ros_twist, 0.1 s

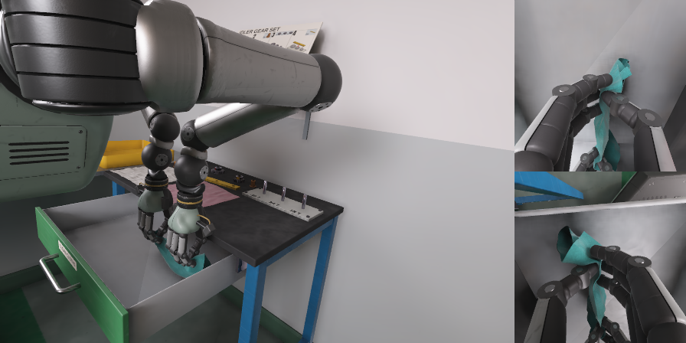R 337 -50 752, 0 0 -100, -100 -1 0, 1, tips 0 -12 144, 23 -3 144, 0 7 148, -23 0 145. L 338 100 750, 0 1 -100, 100 -1 0, 1, tips 0 11 144, 23 5 144, 0 -7 148, -23 -1 145. Base. Camera -30 -536 1153, 76 60 -25, 64 -76 11

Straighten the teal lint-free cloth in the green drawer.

right_twist: {linear: {x: -0.032, y: 0.000, z: -0.041}, angular: {x: 0.00, y: 0.00, z: 0.00}}
right_gripper: {position: 0.000}
right_thumb: {thumb_x: 0.000, thumb_y: 0.000, thumb_z: 0.000}
right_index: {index_x: 0.000, index_y: 0.000, index_z: 0.000}
right_middle: {middle_x: 0.000, middle_y: 0.000, middle_z: 0.000}
right_ring: {ring_x: 0.000, ring_y: 0.000, ring_z: 0.000}
left_twist: {linear: {x: -0.035, y: 0.003, z: -0.041}, angular: {x: 0.00, y: 0.00, z: 0.00}}
left_gripper: {position: 0.000}
left_thumb: {thumb_x: 0.000, thumb_y: 0.000, thumb_z: 0.000}
left_index: {index_x: 0.000, index_y: 0.000, index_z: 0.000}
left_middle: {middle_x: 0.000, middle_y: 0.000, middle_z: 0.000}
left_ring: {ring_x: 0.000, ring_y: 0.000, ring_z: 0.000}
cmd_vel: {linear: {x: 0.000, y: 0.000}, angular: {z: 0.00}}
